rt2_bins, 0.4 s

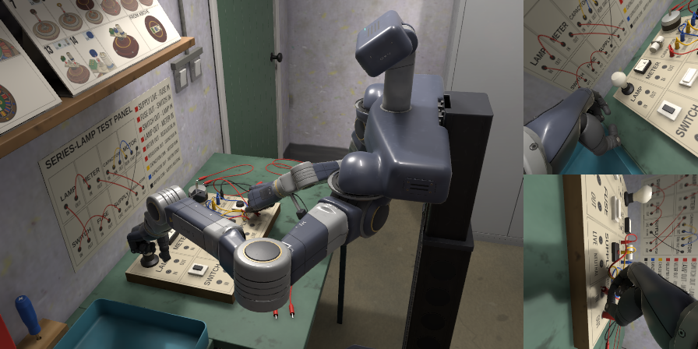R 431 -140 49, 37 -53 -76, 82 57 1, 0, tips 17 42 107, 19 51 108, 7 45 62, -10 42 56, -22 42 51. L 553 264 160, 0 0 -100, -90 43 0, 10, tips 18 -29 106, 18 -65 108, 6 -43 74, -10 -41 66, -22 -39 59. Base. Camera 14 1000 874, 28 -82 -50, -95 -30 -5

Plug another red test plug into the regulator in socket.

0 128 125 122 128 128 128 254 128 128 128 128 128 128 128 128 128 128 128 128 128 128 128 128 128 128 128 128 128 229 128 128 128 128 128 128 128 128 128 128 128 128 128 128 128 128 128 128
